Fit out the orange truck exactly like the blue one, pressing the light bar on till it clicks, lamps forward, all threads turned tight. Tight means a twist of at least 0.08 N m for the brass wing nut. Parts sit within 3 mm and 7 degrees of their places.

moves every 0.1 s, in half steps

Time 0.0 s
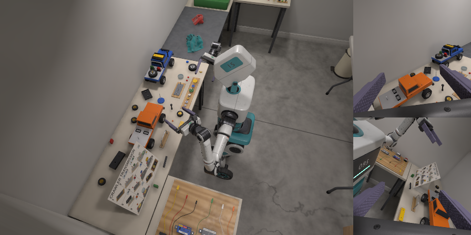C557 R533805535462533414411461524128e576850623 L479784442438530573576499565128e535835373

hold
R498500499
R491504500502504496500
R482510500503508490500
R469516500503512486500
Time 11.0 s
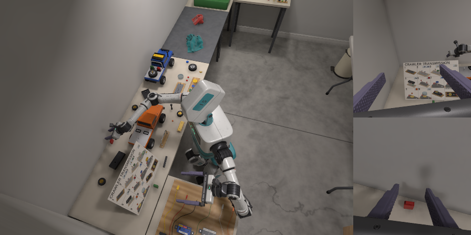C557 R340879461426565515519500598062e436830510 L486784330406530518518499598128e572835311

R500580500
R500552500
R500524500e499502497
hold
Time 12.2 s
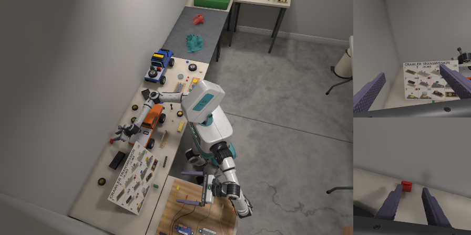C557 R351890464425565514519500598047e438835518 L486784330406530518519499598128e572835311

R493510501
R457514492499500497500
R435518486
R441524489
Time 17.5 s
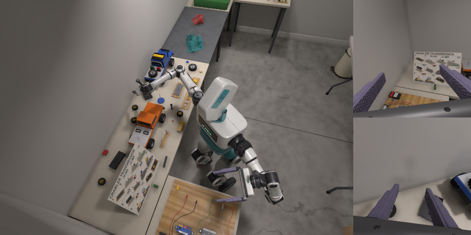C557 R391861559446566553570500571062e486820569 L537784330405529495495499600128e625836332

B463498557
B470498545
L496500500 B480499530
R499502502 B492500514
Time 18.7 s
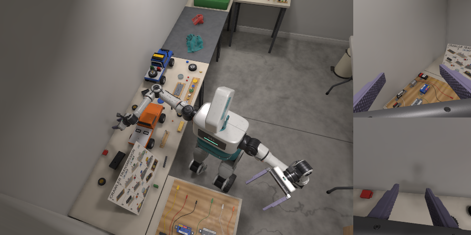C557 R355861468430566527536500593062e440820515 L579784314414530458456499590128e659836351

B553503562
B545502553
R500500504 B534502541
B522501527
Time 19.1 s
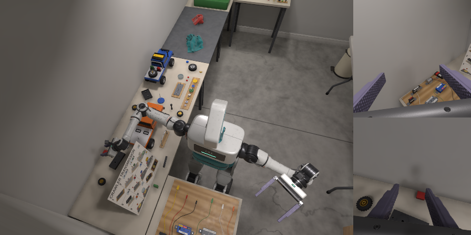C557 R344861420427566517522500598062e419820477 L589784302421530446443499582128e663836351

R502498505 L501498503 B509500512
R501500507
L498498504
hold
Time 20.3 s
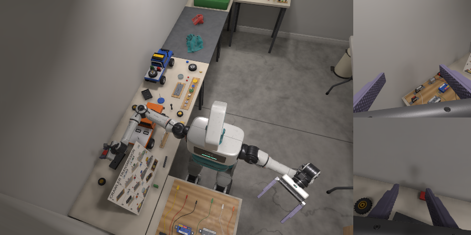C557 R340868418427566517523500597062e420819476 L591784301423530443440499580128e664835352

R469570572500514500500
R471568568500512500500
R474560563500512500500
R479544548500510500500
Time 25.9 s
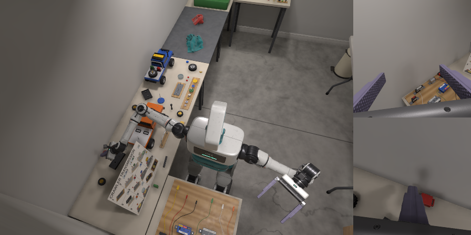C557 R330888423425566507509500600000e421818478 L591784301423530443440499580128e664835352

R536428402500452500500
R538430403500452500500
R540430404500450500500
R541430402500450500500
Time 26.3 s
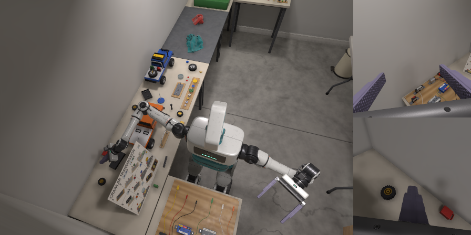C557 R340870399429566476468500595000e423817481 L591784301423530443440499580128e664835352

R539430406500452500500
R540432408500454500500
R535444424498460499500
R524460447498472499500
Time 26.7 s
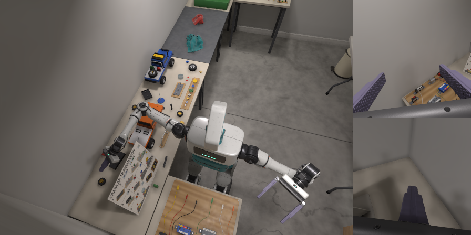C557 R349856379441566453438500578000e421817478 L591784300423530443440499580128e664835352

R513476469500484500500
R506492487
R501500498500498500500
hold
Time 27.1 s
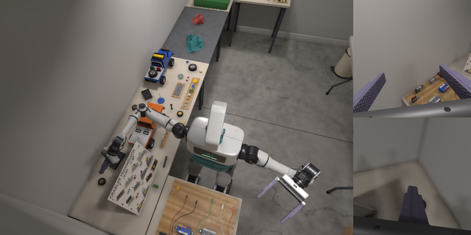C557 R350853375445566449432500574000e420817477 L591784300423530443440499580128e664835352

hold
R487510514500508500540e501506503
R470522530500518500540e501508503
R450536549500530500540
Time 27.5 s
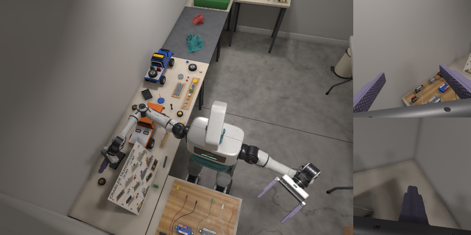C557 R347855378442566453437500578006e420818477 L591784301423530443440499580128e664835352

R438550568499542502540
R437560583499548502540
R442562592500550500528
R453564597500552500500
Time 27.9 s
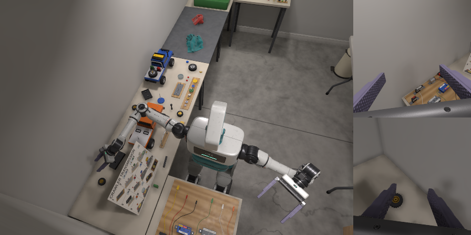C557 R335866393430565472463500593074e420818477 L591784301423530443440499580128e664835352

R467566600501552503500
R481566604501552503500
R491564605500552500500
R504562602500550500500
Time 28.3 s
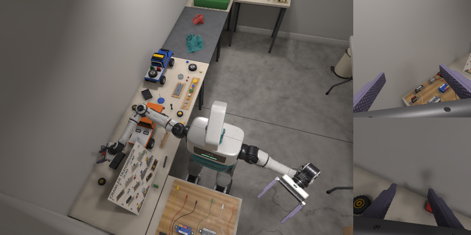C557 R329882419424565505506500600074e419818476 L591784301423530443440499580128e664835352

R512556595500546500500
R513542573500534500500
R511528545500522500500
R507514523e498508499
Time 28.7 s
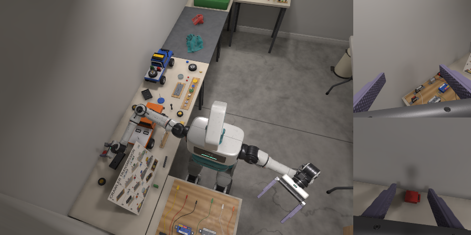C557 R331892435427564524532500595074e419818475 L591784301423530443440499580128e664835352

hold
hold
R501500498500500500500
hold
R500500500
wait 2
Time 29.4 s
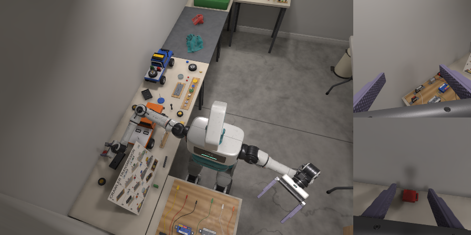C557 R331892436428564525533500594074e419818475 L591784301423530443440499580128e664835352

hold
hold
R499500502
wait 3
R495516502500500500496
R491532505
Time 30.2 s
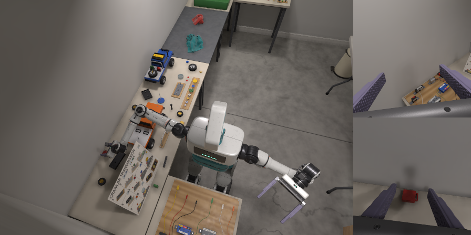C557 R331894436428564525533500594074e419818475 L591784301423530443440499580128e664835352

R487542505
R486544506500500500496
R487538505
R490532502500500500496
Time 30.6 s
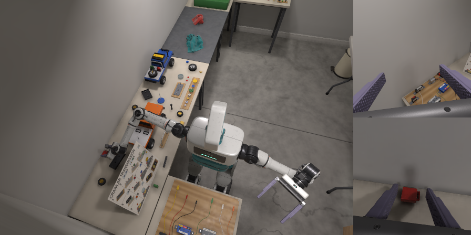C557 R327903437428564526533500594062e416820470 L591784301423530443440499580128e664835352

R492528503
R492522503500500500497
R495512502
hold
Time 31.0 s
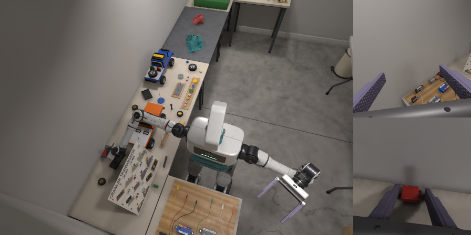C557 R326907438428564526533500594059e415821468 L591784301423530443440499580128e664835352

hold
R500500500
R500500500500500500496
hold
R500500500500500500496
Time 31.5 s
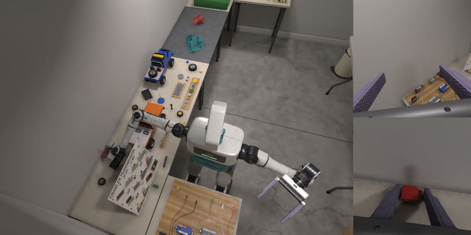C557 R326908438428564525533500594055e415821468 L591784301423530443440499580128e664835352

hold
R500500500500500500496
hold
R500500500500500500496
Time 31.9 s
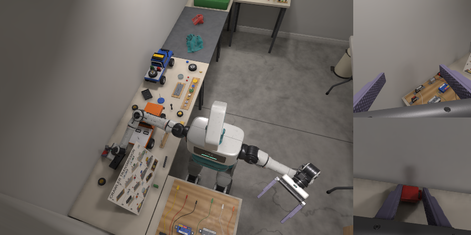C557 R326908438428564526533500594047e415821468 L591784301423530443440499580128e664835352

hold
R500498500
R501486498
R500470496500500500496
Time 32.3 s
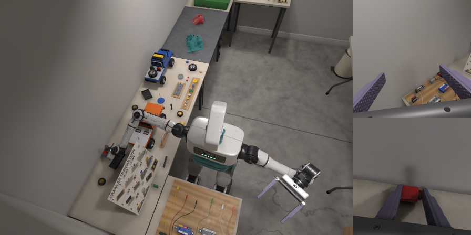C557 R326905438428564526533500594045e415821468 L591784301423530443440499580128e664835352

R501452480500496500500
R502436463500490500500
R507420450500488500500
R511410441500486500500
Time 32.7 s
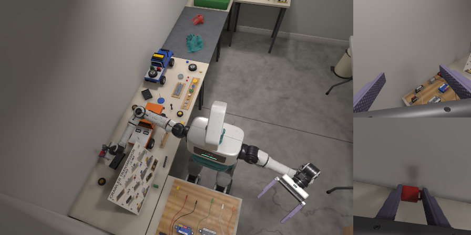C557 R327893430427565521527500596045e417819472 L591784301423530443440499580128e664835352

R526410442500484500500
R545412444500484500500e512502521
R560416449502484501500
R569424454500484500500
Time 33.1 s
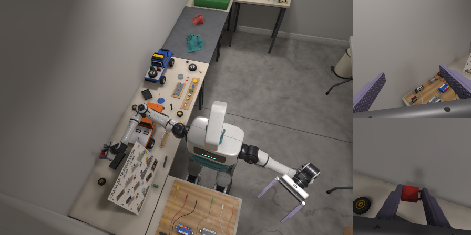C557 R338871417424564511514500599045e420819477 L591784301423530443440499580128e664835352

R576430457500484500500
R580432459500486500500
R581436462500486500500
R576444468500486500500
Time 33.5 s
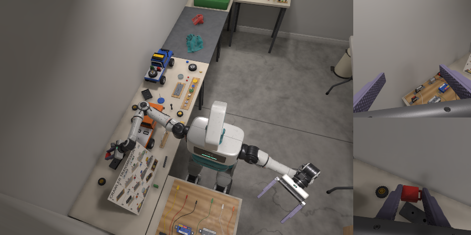C557 R354857409423564503503500600045e423818480 L591784300423530443440499580128e664835352

R559460475500490500500
R539474483500494500500
R518488491
hold
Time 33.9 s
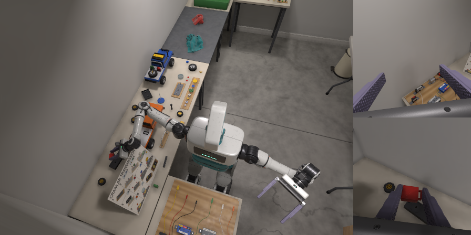C557 R363850405423564499498500600045e423818480 L591784300423530443440499580128e664835352

hold
hold
B499500499
B498500494
B495500484
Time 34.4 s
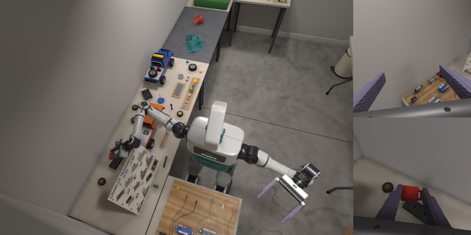C557 R363851408423564500499500600045e423818481 L590784300423530444441499581128e663835351

R500500500 B492500472
R501500503 B489500462
R500500504 L497500501 B487501452
B484501443
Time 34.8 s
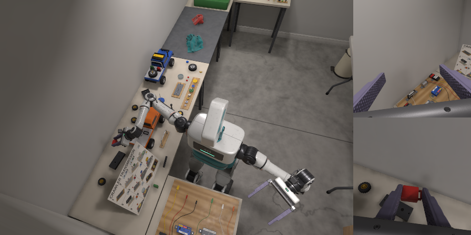C557 R365851436424564510512500599045e433818499 L576784300416530454452499588128e657835342

B482501436
R501500503 B480501431
B479502427
L500500500 B478502424
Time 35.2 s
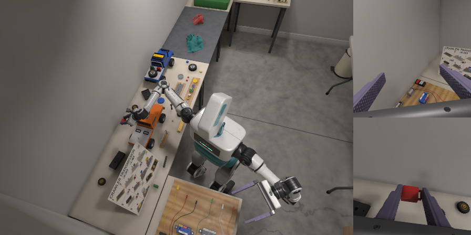C557 R377851483427564526533500594045e456818529 L553784304408530474472499596128e642835328

B479501423
B479501425
B480502428
B481502432
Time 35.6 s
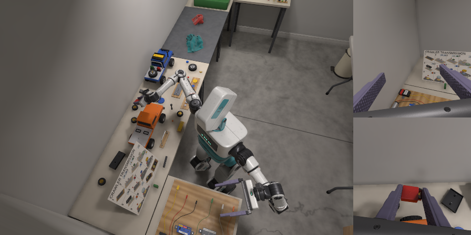C557 R400851528435564541554500584045e488818555 L531784314405530495495499600128e622835317

B483501439
B485500447
R498500499 B487500456
R499500497 L501500498 B490500465
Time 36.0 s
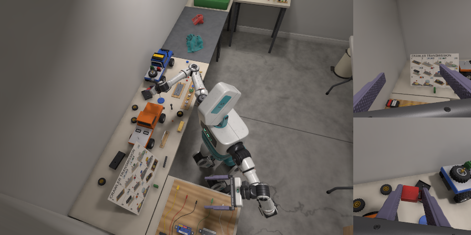C557 R421851555442564551566500575045e514818569 L517784323405530510510499599128e606835311

R499500497 B493501476
L501500498 B497500487
R497500496 L504500497 B496500496
B485500496
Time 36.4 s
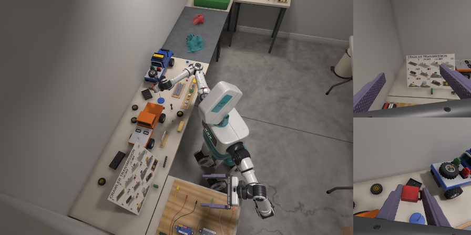C557 R427851560445564553569499572045e522818572 L515784325406530514514499599128e602835310

B469500492
B456500488
B448501486
B447501485
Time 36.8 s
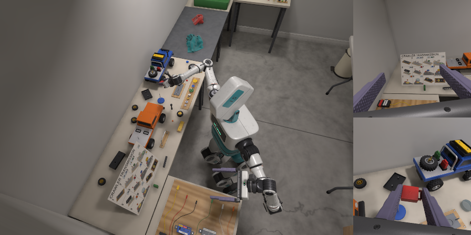C557 R447851571446564555571500570045e542818579 L527784333406530517517499598128e614835316

B451501486
B461500489
B476500493
B491500497
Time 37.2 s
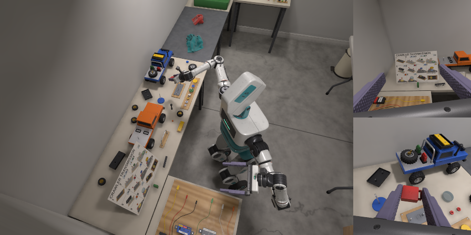C557 R469850582448564557574500568045e564818587 L541784342406529520521499598128e626835321

hold
hold
hold
hold
hold
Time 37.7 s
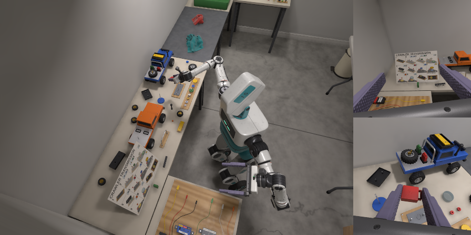C557 R468851582448564557574500567045e563818587 L540784341407530520521499598128e626835321

R499500497
R493504477500496500500
R486510451500490500500
R474518421500484500500
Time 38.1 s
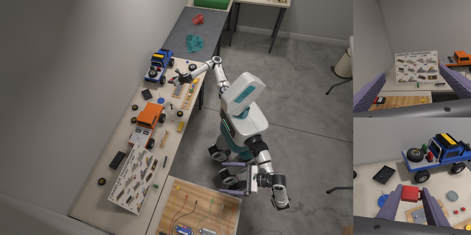C557 R466852576446564555571500570045e561818586 L540784341407530520521499598128e626835321

R466522397500480500500
R464526382500478500500
R466528377500476500500
R471532377500476500500
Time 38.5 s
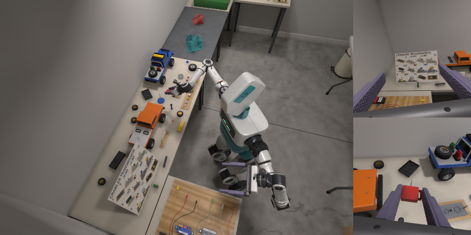C557 R458858548437564544557499582045e543821582 L540784341407530520521499598128e626835321

R477536378498476499500
R484542377498474499500
R492544378500474500500e427520453
R500548380500474500500
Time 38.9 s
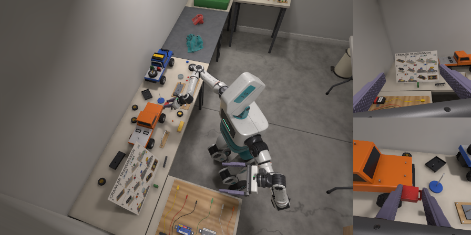C557 R455867521430564532541499591045e526826573 L540784341407530520521499598128e626835321

R506552383500476500500
R514558384498476499500
R521560388498476499500
R527562391498476499500
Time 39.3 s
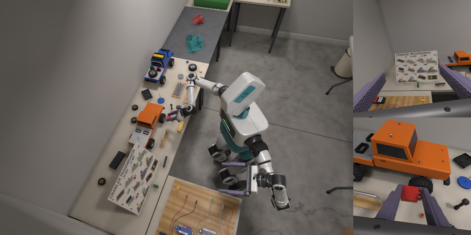C557 R459880495425564518523499597045e512834560 L540784341407530520521499598128e626835321

R530564392500476500500e460544436
R532564393500476500500e463540433
R532564398498476499500e465522430
R529558409498478499500e464498432
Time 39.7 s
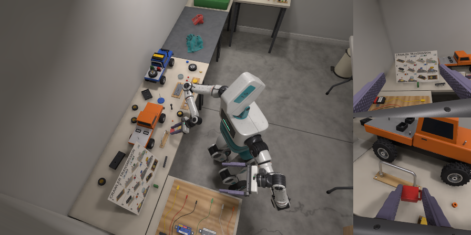C557 R466895472423564505506500600045e504842544 L540784341407530520521499598128e626835321

R522548426500482500500e465482434
R513538455e474480452
R505528480499496497500e487484472
R503516495e495490493
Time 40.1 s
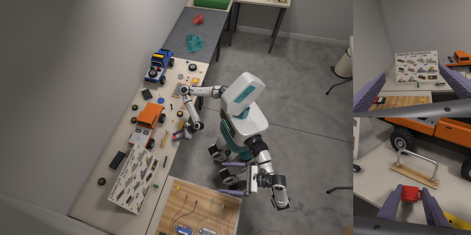C557 R468902464423564500499500600045e498839533 L540784341407530520521499598128e626835321

hold
R499500502500500500500
hold
hold
R502504501
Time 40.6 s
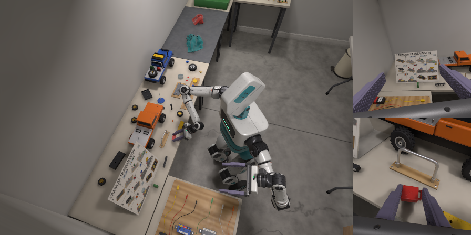C557 R468902464423564499499500600045e498838533 L540784341407530520521499598128e626835321

R502508501
R500510500
R500510500
R501510498
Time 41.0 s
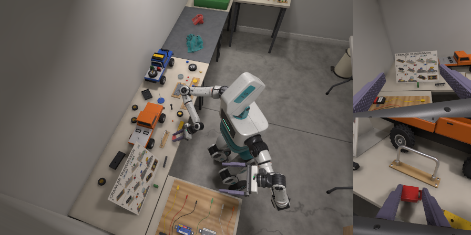C557 R468904464423564500499500600045e498840533 L540784341407530520521499598128e626835321

R501510498
R500508500
R500508500e497494496
R500510500e496494494
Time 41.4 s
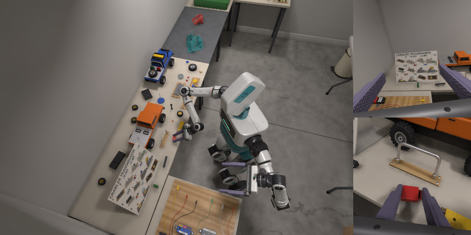C557 R468907464423564499499500600045e498840532 L540784341407530520521499598128e626835321

R500510500e496494494
Re499498497
hold
hold
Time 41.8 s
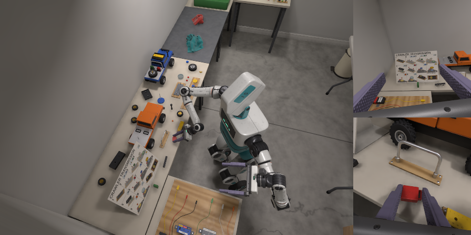C557 R468908464423564499499500600045e498839531 L540784341407530520521499598128e626835321

hold
R500502500500500500515
hold
hold
hold
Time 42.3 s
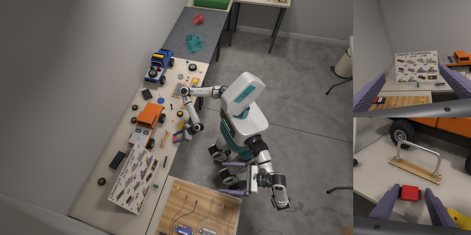C557 R468908464423564500499500600060e498840531 L540784341407530520521499598128e626835321

hold
hold
R500480500
R499462502500504496500
R502460505499514484500
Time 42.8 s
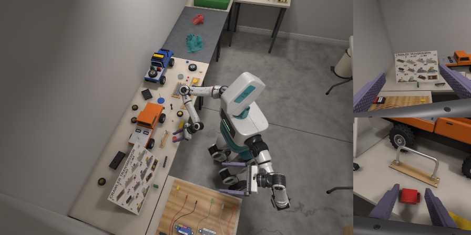C557 R468904464424565500500500600060e497838532 L540784341407530520521499598128e626835321

R505464504498524472500
R508466506496532462500
R511464505494538457500
R514464503491540455500
